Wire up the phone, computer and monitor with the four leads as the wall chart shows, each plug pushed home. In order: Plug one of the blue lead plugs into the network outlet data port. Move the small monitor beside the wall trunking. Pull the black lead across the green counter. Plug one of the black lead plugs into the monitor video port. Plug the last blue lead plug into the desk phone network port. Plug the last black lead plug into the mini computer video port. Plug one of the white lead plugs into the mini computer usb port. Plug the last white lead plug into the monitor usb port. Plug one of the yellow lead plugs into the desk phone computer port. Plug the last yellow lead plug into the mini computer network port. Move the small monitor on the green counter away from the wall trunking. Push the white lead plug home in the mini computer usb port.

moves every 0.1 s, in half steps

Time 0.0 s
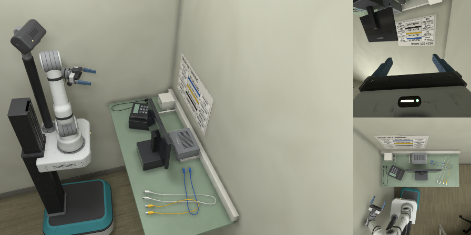C545 R395777605600508497504499600110e364709544

hold
R500494500
R500480500e501482498
R500466500e500464500
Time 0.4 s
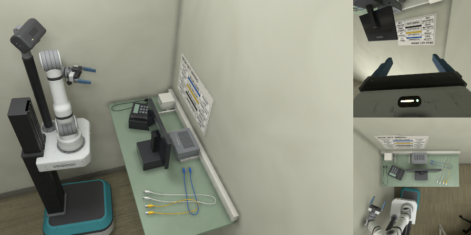C545 R395774605600508497503500600110e364708544

R500460500e499458504
R500466500e499462504
R500480500e499476504
hold
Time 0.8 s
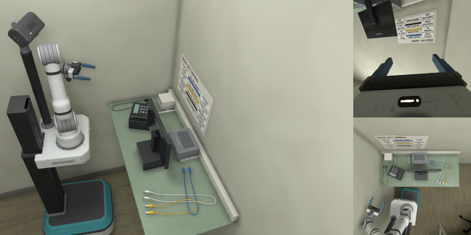C545 R395768605600508497504500600110e364700544

hold
hold
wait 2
B500500498
B500500494
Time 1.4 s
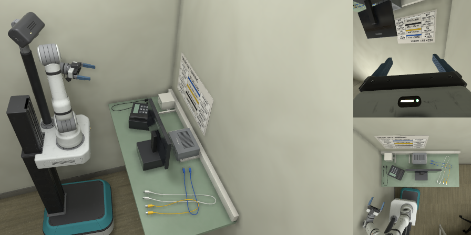C545 R395768605600508497503500600110e364700544

B500500488
B501500479
R503500499 B501500471
B500501463
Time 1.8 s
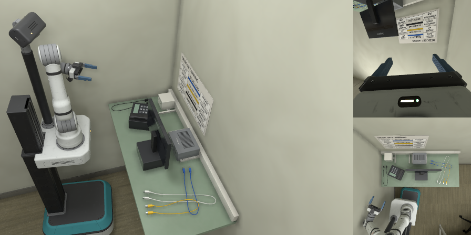C545 R398768604599508493507500600110e365700544

B500501455
B500501447
B501501440
B501502432
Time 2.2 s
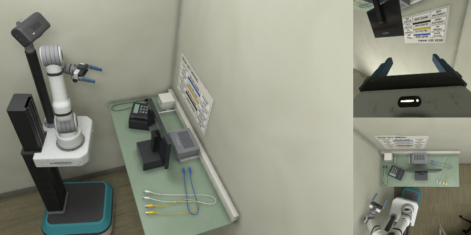C545 R406768598598508484516500599110e367700542

R502500501 B500502425
B500503418
B500504411
R500500500 B500504405
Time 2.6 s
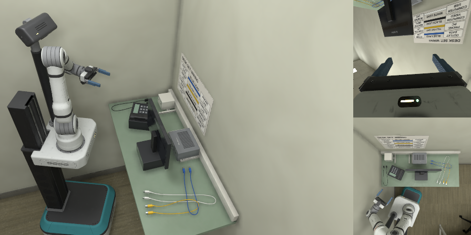C545 R418768589594508468532500595110e370700540

B501505402
B502506398
B500509396
B500509392
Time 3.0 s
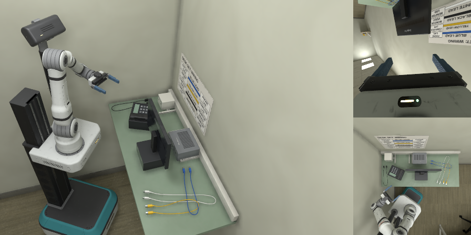C545 R431768573585508448552499585110e373700536

R497500503 B502506391
B501509388
B497514393
B499510397
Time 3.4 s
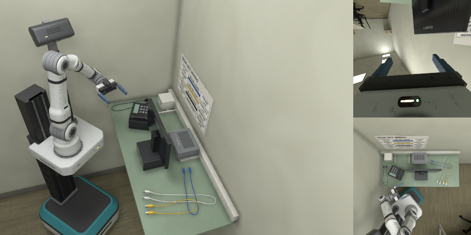C545 R442768551568508427573499568110e376700531

R499500502500502500500 B502505400
B499510396
R501500503 B494515403
B499507420
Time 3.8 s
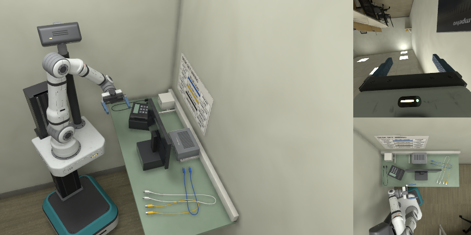C545 R447768528544508411590500544110e378700526

B502504413
B501509409
B503511409
B506506411
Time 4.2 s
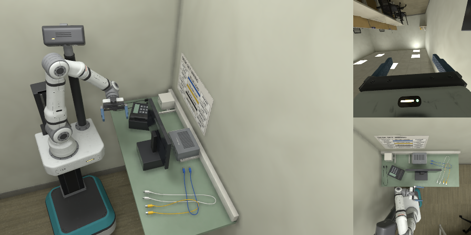C545 R445768509523507403597500523110e377700521

B504508406
B501513413
B503509421
B505506425
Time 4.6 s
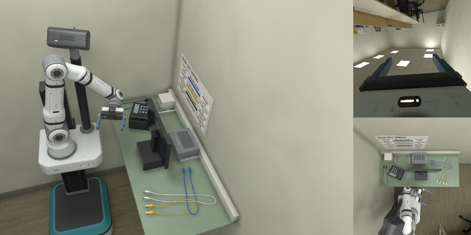C545 R439768489500507400600500500110e376700516

B504509424
B503512427
R513502516 B504509431
B503509431
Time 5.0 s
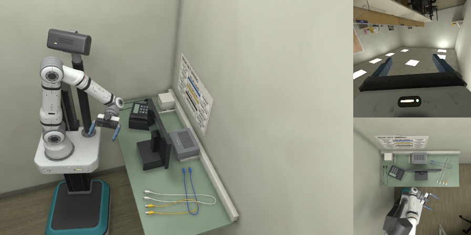C545 R431768474483508402598500483110e374700512

B500512436
B500511442
B501509450
B500510455
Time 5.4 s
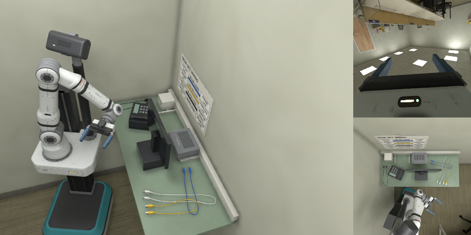C545 R422768463470508405595499470110e372700510

R500500500500498500500 B499512462
B499511467
R498500499 B499511473
B498511482
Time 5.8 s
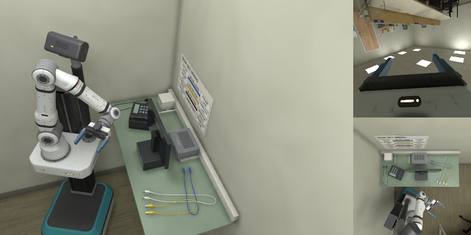C545 R418768459465508407593499464110e371700508

B497512489
B498511497
B499512506
B501512514
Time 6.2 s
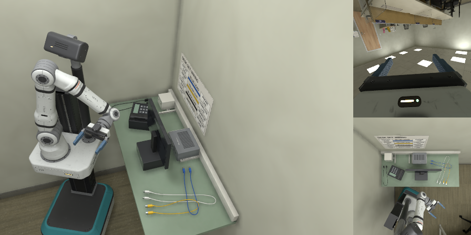C545 R417768458463508407593499463110e371700508

B503512525
R501500503 B504512533
B506511538
B507511542
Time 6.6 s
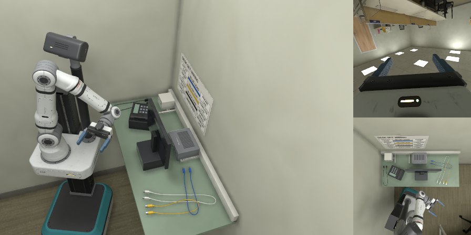C545 R423768461471508405596499471110e372700506

B509511546
B510510550
B512510554
B512509559
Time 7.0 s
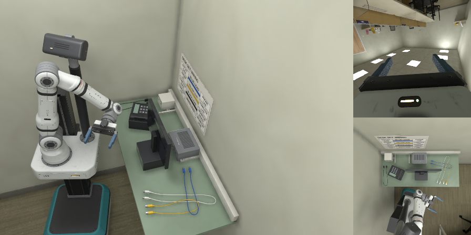C545 R431768465485508402599499484110e375700503

B513509565
B514508571
R501500503 B515508575
B515507578
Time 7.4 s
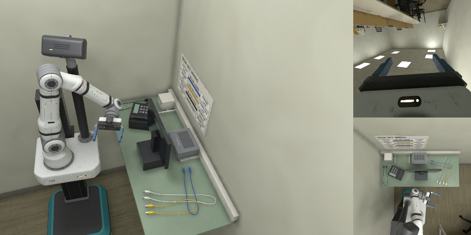C545 R441768473503508400600500503110e379700500

B515506583
B517508590
B518508592
B517504591
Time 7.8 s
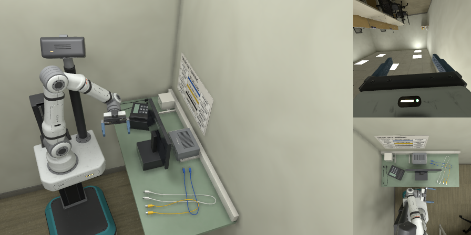C545 R452768485525508404597500525110e384700497

B517504597
B520507602
B520506600
B517500595
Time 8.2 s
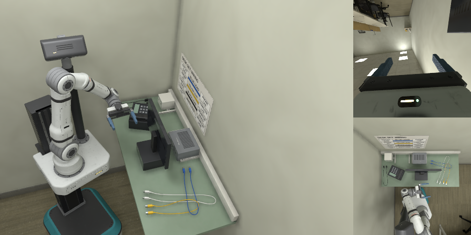C545 R460769500548508413588500548110e390700496

B519502605
R493498502500498500500 B524507602
B521500589
B518496592
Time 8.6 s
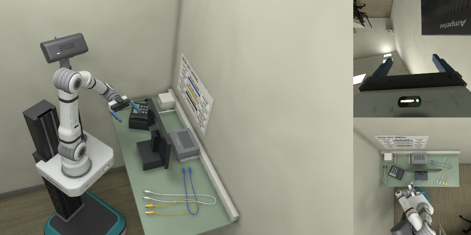C545 R463769518569509428572501569110e396700496

B521499605
B520501611
R516506508 B515495602
B515496608
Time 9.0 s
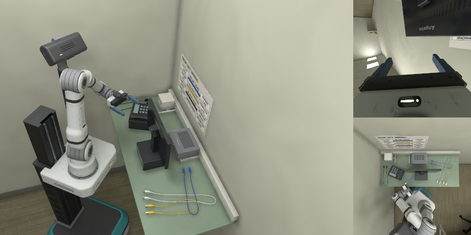C545 R460768533584508446555500584110e401700497

B518501606
B515497600
B514494598
B518497601
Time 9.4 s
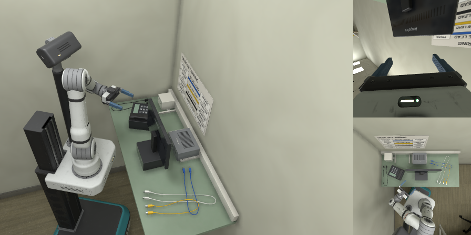C545 R453768545593508464537499593110e405700499

B519498601
B515492588
B514492588
B516496583
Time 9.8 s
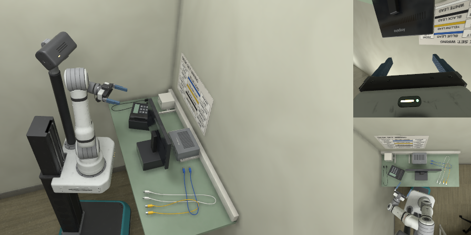C545 R447767555598508481519499598110e408700502

R513506516 B513493578
B510491568
B510492563
R501502503500500500500 B509493555
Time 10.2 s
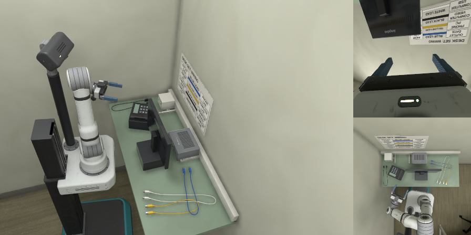C545 R442767564600508495505499600110e410700505

B507491546
R498498493 B505490539
B505491532
hold
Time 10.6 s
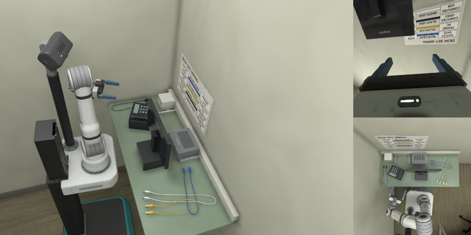C545 R438768568600508501499499600110e410700506

R503500503
hold
R500500500
hold
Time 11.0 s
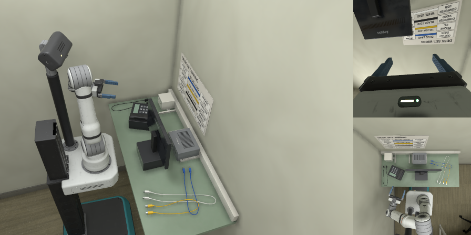C545 R437768569600508503497500600110e410700506

hold
hold
hold
hold
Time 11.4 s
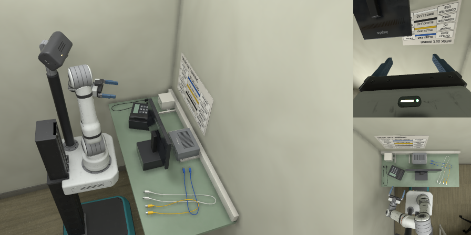C545 R437768569600508503497500600110e410700506

hold
R531492490498504506460 B500500500
R563484480498512512460
R582480473497520520460
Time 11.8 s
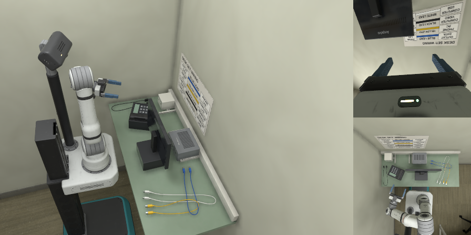C545 R444766567599512499501501600104e413699502

R586478474495524526460
R586478474495526526460
R587478472497526526460
R588482471498526529460
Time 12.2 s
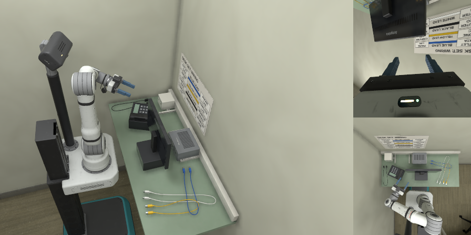C545 R463762561593531480519506598068e417699492

R586490468500526528462
R583500465503528527500
R582510464503528527500
R578522463503526527500
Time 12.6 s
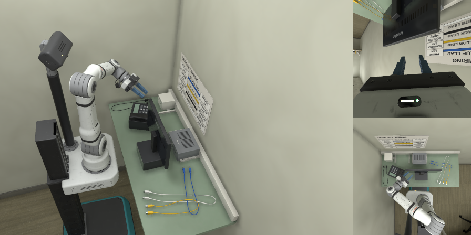C545 R481762554578550463537511592032e417699491

R574530461505528527500
R571536458506528525500
R568540459506528525500
R568542459508528524500
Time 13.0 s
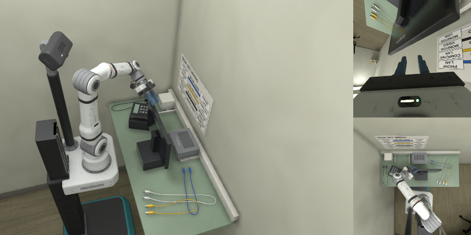C545 R497769545558565451553516583030e420699498

R568542459510528525500
R567540458510528525500
R566540460511528523500
R568540461511530521500
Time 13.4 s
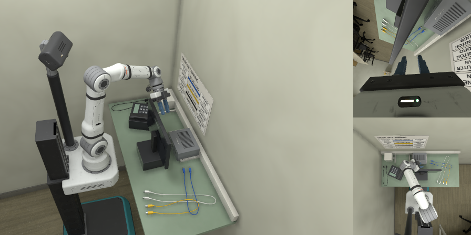C545 R512778536533578446566522572030e430701506

R566540460514530520500
R564542460514528520500
R559546460514528520500
R557552461515530518500
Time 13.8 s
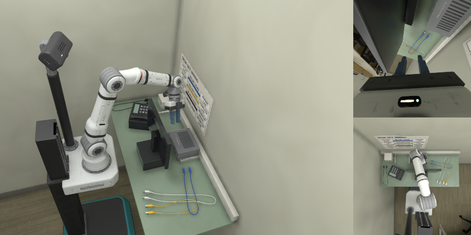C545 R526788527508586450577526558030e447705511

R551556461516530519500
R542560460517528517500
R538564461518528515500
R531566462518530515500
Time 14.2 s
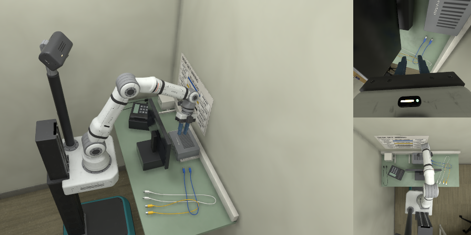C545 R536801519486592463585531543030e464712510

R528570465518530515500
R526570465519530513500
R524570464519530511500
R522570463519530511500
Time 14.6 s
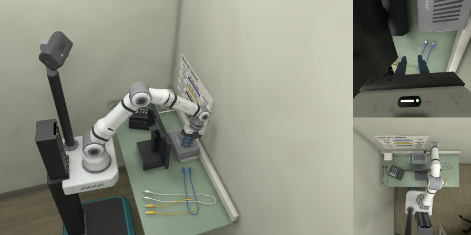C545 R542816511469593481589535528030e478721505

R523570466519530511500
R523572468520532509500
R520572469520530509500
R515568478515522506500
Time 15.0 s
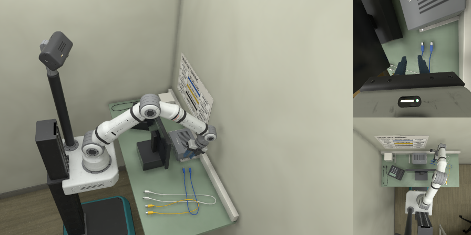C545 R547832504459591503591540512030e491731497

R509560486509514503500
R504534495
R501512498503502499500
hold
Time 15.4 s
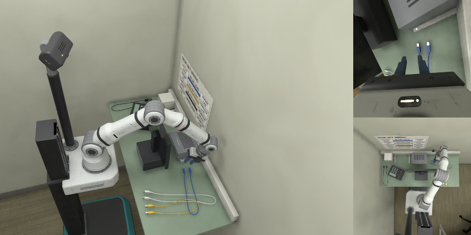C545 R548841502459590510591541508030e495736494

hold
R500526506
R500554511
R500562513
